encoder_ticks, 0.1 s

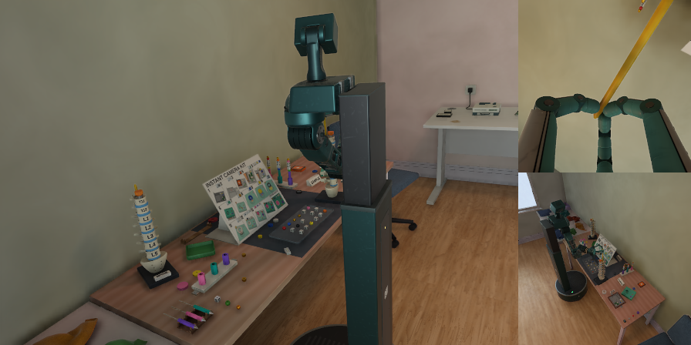R joints 94 45 106 36 -69 -107, 242 -570 490, 94 -35 -4, 35 94 2, 5, tips 0 -17 136, 6 3 135, -8 5 134. Torso joints 610. Base. Camera -441 1176 841, 49 -80 -33, -87 -48 -12
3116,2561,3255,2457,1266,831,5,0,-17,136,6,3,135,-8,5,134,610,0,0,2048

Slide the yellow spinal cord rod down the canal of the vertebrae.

3117,2517,3253,2469,1303,801,0,0,-5,130,-5,-3,125,1,0,126,610,0,0,2048
